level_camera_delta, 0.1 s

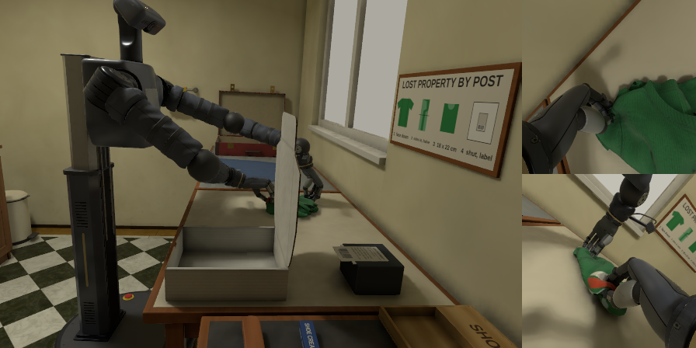R 58 410 1265, 53 85 3, 85 -53 5, 1, tips 17 43 123, 21 59 126, 4 58 126, -13 52 122, -28 54 109. L 211 419 1332, -30 95 0, -95 -30 1, 0, tips 16 -46 122, 22 -59 126, 4 -56 124, -12 -51 121, -28 -53 110. Base. Camera 442, 1 23 97, 100 -5 0

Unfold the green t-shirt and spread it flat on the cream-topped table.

R500500500500500500499t502524487i499482493m501490496r500500500l500500500 L499490504500499498500t502481491i498517493m500506497l500500500 B500500500
